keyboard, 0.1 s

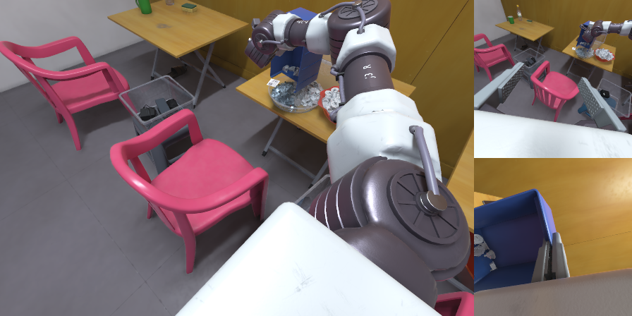R 194 298 825, 55 -5 83, -5 -100 -3, 2. L -335 163 166, 24 36 90, 94 15 -31, 104. Camera 1116, 0 78 62, 100 0 0

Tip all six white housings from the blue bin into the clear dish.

R> a4 f3 s3 i1 l1 x2
